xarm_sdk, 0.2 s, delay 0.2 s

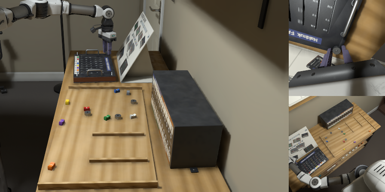R 693 492 852, -1 0 -100, -66 75 0, 31. Base. Camera 874 -1287 1462, 2 89 -45, 100 0 5
arm.set_servo_cartesian([693.1, 491.9, 851.7, 179.7, -0.2, -138.7])
arm.set_gripper_position(241)
base.move(0.0, 0.0, 0.0)

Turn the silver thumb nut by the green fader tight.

arm.set_servo_cartesian([693.1, 491.9, 851.7, 179.7, -0.2, -95.6])
